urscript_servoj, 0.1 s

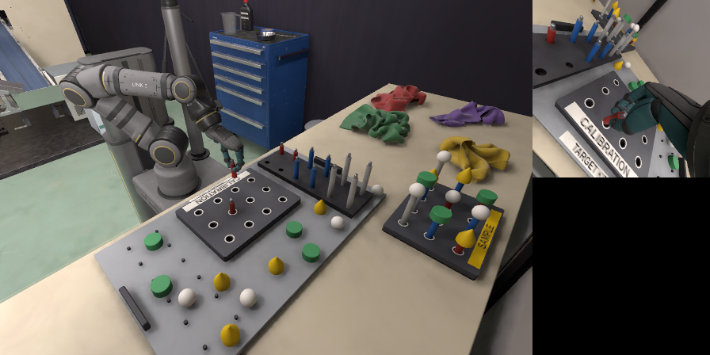R joints -45 -50 -21 140 -32 54 28, 313 54 96, 0 1 -100, 98 17 0, 7, tips 13 27 104, 20 46 106, 6 49 105. Torso joints 430. Base. Camera 799 -297 514, -57 55 -61, 70 71 -1
servoj([-0.7935, -0.8713, -0.3733, 2.4511, -0.5574, 0.9375, 0.4817])
rq_move(231)
set_thumb([0.013, 0.027, 0.104])
set_index([0.020, 0.046, 0.106])
set_middle([0.006, 0.049, 0.105])
set_torso([0.430])
set_base([0.000, 0.000, 0.0000])

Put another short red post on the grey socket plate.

servoj([-0.7754, -0.9748, -0.5761, 2.4363, -0.6711, 0.9808, 0.3421])
rq_move(255)
set_thumb([0.014, 0.033, 0.102])
set_index([0.019, 0.043, 0.104])
set_middle([0.005, 0.046, 0.104])
